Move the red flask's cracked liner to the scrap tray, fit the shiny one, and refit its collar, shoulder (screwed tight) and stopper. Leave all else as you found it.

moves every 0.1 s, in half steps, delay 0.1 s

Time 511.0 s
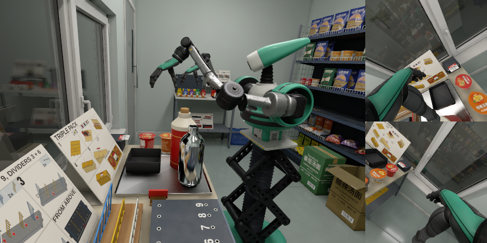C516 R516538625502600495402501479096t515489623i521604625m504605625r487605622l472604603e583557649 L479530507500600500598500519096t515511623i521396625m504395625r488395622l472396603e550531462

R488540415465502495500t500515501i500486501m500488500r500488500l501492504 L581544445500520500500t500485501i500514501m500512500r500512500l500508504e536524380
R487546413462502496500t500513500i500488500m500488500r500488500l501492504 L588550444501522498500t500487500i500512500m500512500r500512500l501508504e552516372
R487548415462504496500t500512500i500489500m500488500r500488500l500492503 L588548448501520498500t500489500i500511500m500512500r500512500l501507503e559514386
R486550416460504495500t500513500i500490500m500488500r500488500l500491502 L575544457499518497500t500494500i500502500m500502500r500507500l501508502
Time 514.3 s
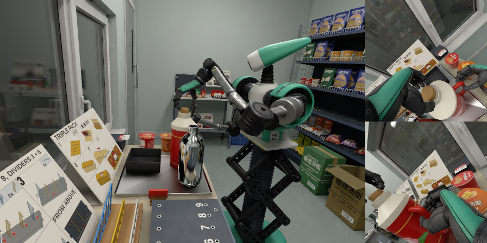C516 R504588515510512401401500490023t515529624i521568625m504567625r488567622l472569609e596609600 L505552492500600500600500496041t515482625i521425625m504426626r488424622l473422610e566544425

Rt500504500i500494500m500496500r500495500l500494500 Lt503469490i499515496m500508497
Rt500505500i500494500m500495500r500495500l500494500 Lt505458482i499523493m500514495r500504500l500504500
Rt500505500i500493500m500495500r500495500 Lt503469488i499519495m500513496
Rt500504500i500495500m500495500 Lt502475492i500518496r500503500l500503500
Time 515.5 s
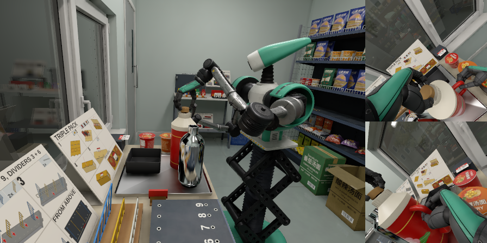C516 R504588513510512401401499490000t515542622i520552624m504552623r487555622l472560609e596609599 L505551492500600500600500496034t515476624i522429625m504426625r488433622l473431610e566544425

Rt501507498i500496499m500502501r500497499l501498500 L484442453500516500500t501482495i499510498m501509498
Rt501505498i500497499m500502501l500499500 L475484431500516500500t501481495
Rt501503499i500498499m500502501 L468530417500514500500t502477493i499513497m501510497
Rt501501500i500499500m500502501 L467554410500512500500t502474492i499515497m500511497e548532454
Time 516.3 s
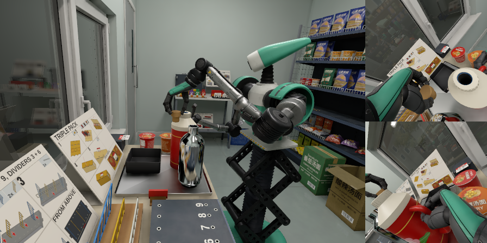C516 R504588513510512401401500490000t516540623i521553625m504556625r487554622l472560610e596609599 L495553464501600500597499476033t515476624i521429625m503426625r488433622l473431610e577547414

Rm499500500l501498499 L487560410499512502500t502477493i499512497m501510497
L498560409500512500500t502479494i499511497
Rt500502499l500499500 L508560411500512500500t502480495m501509498
Rt500501500 L521560413500512500500t502481495
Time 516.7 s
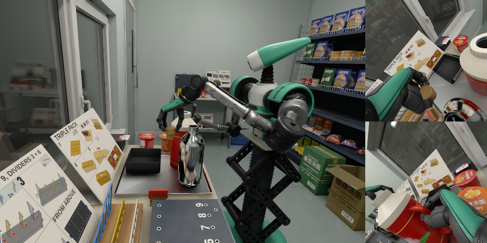C516 R504588513510512401401500490000t515539624i521553625m504555624r487554622l472560609e596609599 L492566445500600500595500467033t515476624i521429625m503426625r488433622l473431610e586552409

L532560416500512500500i499510498
Rt500501500 L540560417500512500500e567502474
Rt500500499i501500500 L547558418500512500500t501483496i499509498m501508498
Rm500500501 L549556419500512500500t501485496i499509498
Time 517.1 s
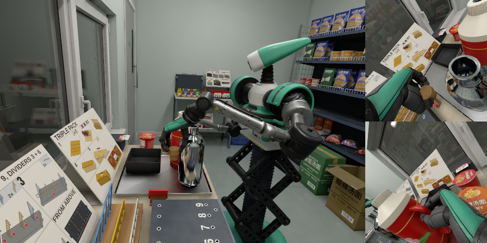C516 R504588513510512401401500490000t515539624i521553625m504555624r487554622l472560610e596609599 L497578429500600500592500460033t515476624i521429625m504426626r488433622l473431610e598555404

L550558422500512500500t501486497
Rl501498500 L550558422500512500500t501485496
Rt500500501i499500500 L546558424500512500500t501484496
L537560440498510499500t501483496
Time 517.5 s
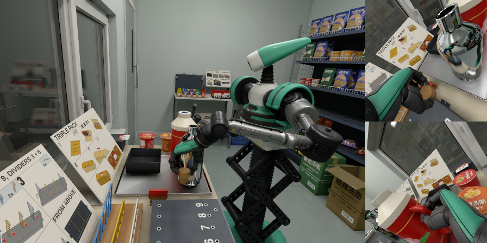C516 R504588513510512401401500490001t515538623i522553625m504555625r487554622l472559610e596609599 L508592409500600500587500451034t515476624i521429625m504426626r488433622l473431610e611554401

L526560459499508497500t501482496i499510498
L512550479t501482495
L504534495500502500500
Rl500498499 L502516501
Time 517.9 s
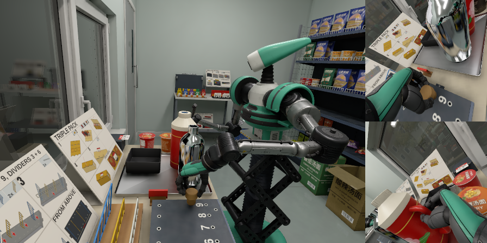C516 R504588514510512401401500490002t515538625i521553625m504555625r487554622l472559610e596609599 L514603399500600500584500446034t515476624i521429625m504426626r488433622l473431610e614555400

hold
L500504500t501480494i499511497m501509497
Rl501499500 Lt502477493i499513497m501510497
Lt501481495i500510498m501508498
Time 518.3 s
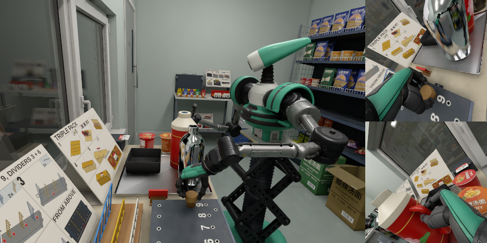C516 R504588514510512401401500490002t515537625i521553625m504555625r487553622l472558609e596609599 L514606399500600500584500446033t515476624i521429625m504426625r488433622l473431610e614556400

Lt500493499i500503500m500502500
L500502500t500501500i500499500m500499500r500499500l500499500
Lt500501500i499498500m500499500r500498500l500498500
Lt500502500i500498500m500498500r500497500l500497500
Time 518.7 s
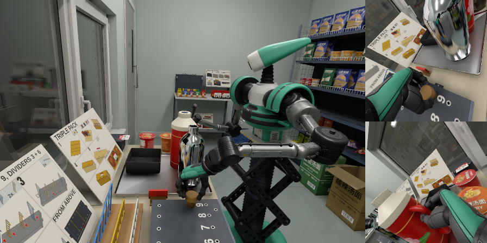C516 R504588514510512401401500490002t515537625i521553625m504555625r487553622l472559610e596609599 L514606399500600500584500446035t515477624i521428625m504425626r488433622l473431610e614556400

Lt500502500i500497500m500498500r500497500l500497500
Lt500507500i500495500m500495500r500493500l500493500
Lt500507500i500494500m500495500r500490500l500490500
Lm500498500l500491500
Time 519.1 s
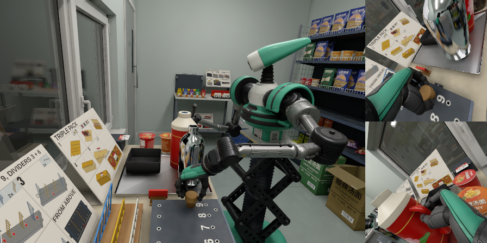C516 R504588514510512401401500490002t515537625i521553625m504555625r487553622l472559610e596609599 L514606399500600500584500446040t515480624i521426625m504423626r488429622l472427610e614556400

Lr500495500
Li500499500
hold
L500494500t500502500i500498500m500498499r500498500l500498499
L500472500t500508500i500492500m500493499r500493500l500493499
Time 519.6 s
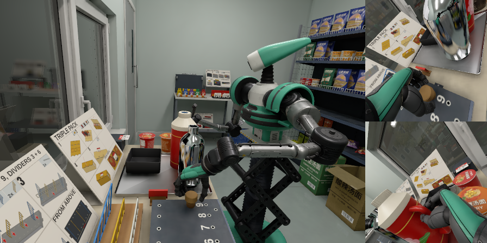C516 R504588514510512401401500490002t515537625i521553625m504555625r487553622l472559610e596609599 L514606399500600500584500446051t515486624i521420625m504420626r488419622l472417610e614556400

L499446502t500511500i500489500m500490500r500490500l500490498
L493422515500498500500i500492500l500493499
L483412532
L469420554500498500500e468492503
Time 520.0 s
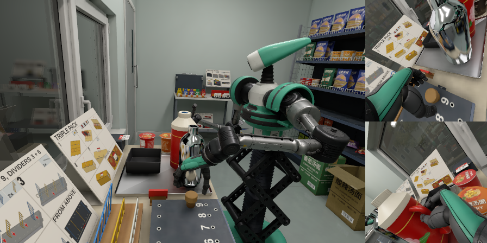C516 R504588513510512401401500490002t515537625i521553625m504555625r487553622l472559610e596609599 L514598400500600500584500446068t514494624i521411625m504412625r488411622l472409608e614554400

L458436571500498500500e457496507
L453448582500498500500
L452452586500498500500
L452454586500498500500
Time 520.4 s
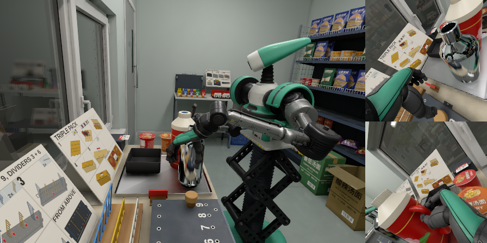C516 R504588513510512401401500490002t515537625i521553625m504555625r487553622l472559610e596609599 L507583412500600500585500447072t515497624i521410625m504410625r488409622l472408608e605553401

L452454586500498500500
L457454588500498500500
L467452590500496500500
L481450593
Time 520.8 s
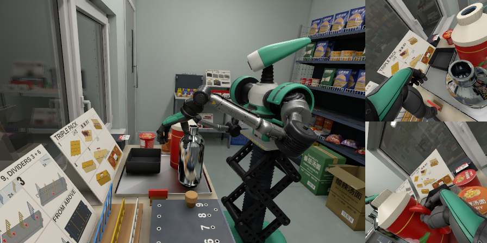C516 R504588513510512401401500490002t515537625i521553625m504555625r487553622l472559610e596609599 L495572433501600500586499449072t515497624i521410625m504410625r488409622l472408608e591554407

L491452595501498503500
L504452597e466482517
L515452595500498500500
L525452593
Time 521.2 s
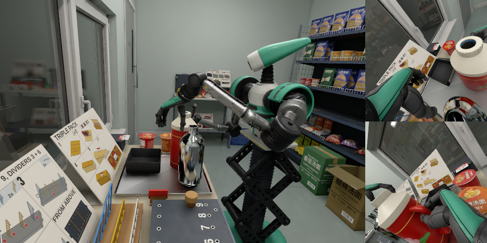C516 R504588514510512401401500490002t515537625i521553625m504555625r487553622l472559610e596609599 L492563451500600500587500450072t515497624i521410625m504410625r488409622l472408608e582551411

L532454592500498500500
L537456592502498501500
L537456592502498501500
L536466594500498500500
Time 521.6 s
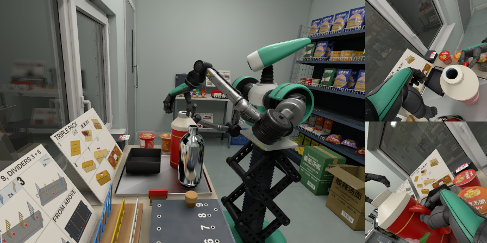C516 R504588514510512401401500490002t515537625i521553625m504555625r487553622l472559610e596610599 L499551473500600500588500452072t515497624i521410625m504410625r488409622l472408608e575547416

L534484588500496500500
L523522564
L514558533501498498500t500495500i500503500m500503500r500502500l500505501
L506560511t500490500i500508500m500508500r500508500l500511501
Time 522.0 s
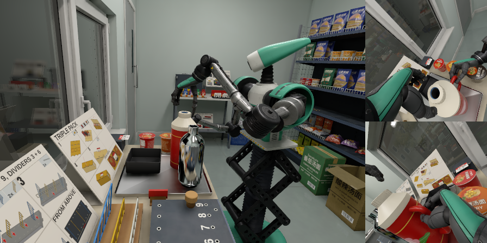C516 R504588514510512401401500490002t515537625i521553625m504555625r487553622l472559610e596610599 L505549491499600499589500454072t515497624i521410625m504410625r488409622l472408608e569546421

L502542501t500486500i500512500m500512500r500512500l500514501e513516491
L500520500t500488500i500512500m500512500r500512500l500512500
Lt500490500i500511500m500499500r500511500l500504500
L502504501t501486498i500506499m500504499r500502500l500498500
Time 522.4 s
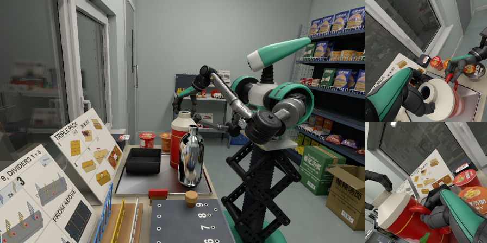C516 R504588513510512401401500490002t515537625i521553625m504555625r487553622l472559610e596609599 L506558493500600500589500455053t515487624i521420626m504418626r488421622l472423609e571549420

Lt503468493i499514498m501509498r500501499
L501504498t505456485i499521495m501514496
Lt504458486i499522495r501507499
Lt504457485i499526494m500518496r501507499l500504500
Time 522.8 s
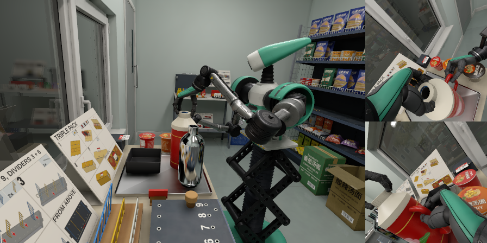C516 R504588514510512401401500490002t515537625i521553625m504555625r487553622l472559610e596609599 L506558493500600500589500454049t515483624i521421625m504417625r487422621l472421609e571550420

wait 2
Lt503457484
Lt502466490i499519496m501513497r500505499
Lt500488498i500507499m500505499r500502500
Lt500501500i500499500m500499500r500499500l500499500
Lt500501500i500499500r500498500l500498500
Lt500501500i500498500m500498500r500498500l500497500
Lt500501500i500498500m500498500r500497500l500497500
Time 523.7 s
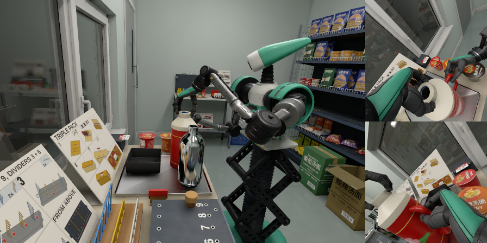C516 R504588514510512401401500490002t515537625i521553625m504555625r487553622l473558610e596609599 L506558493500600500589500454053t515486624i521420625m504416625r487422621l472424609e571550420

Lt500506500i500495500m500494500r500494500l500492500
Lt500508500i500495500l501495500
Lt500504500i500497500m500498500l501495500
Li500501500m500502500l500497500
